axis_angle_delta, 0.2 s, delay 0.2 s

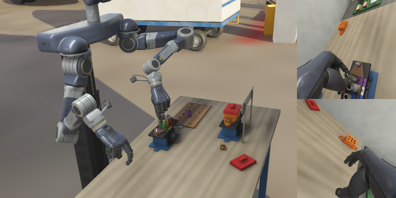R 383 -393 1006, 0 0 -100, 100 1 0, 69, tips 15 5 125, 24 88 126, 6 89 126, -10 40 66, -21 39 60. L 358 -18 1002, 1 0 -100, -72 70 -1, 1, tips 15 -36 124, 16 -58 125, 7 -44 66, -10 -42 59, -21 -40 53. Base. Camera 992 -1176 1668, -47 79 -40, 87 48 -7

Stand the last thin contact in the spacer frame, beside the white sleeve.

right position: 0.0 0.0 0.0; rotation: -1.00 0.06 0.03 0.1; gripper: 6.9; thumb: 0.0 0.0 0.0; index: 0.0 0.0 0.0; middle: 0.0 0.0 0.0; ring: 0.0 0.0 0.0; little: 0.0 0.0 0.0
left position: -0.2 0.1 -0.4; gripper: 0.0; thumb: 0.1 -0.5 -0.1; index: 0.1 0.6 -0.2; middle: 0.0 0.0 0.0; ring: 0.0 0.0 0.0; little: 0.0 0.0 -0.1
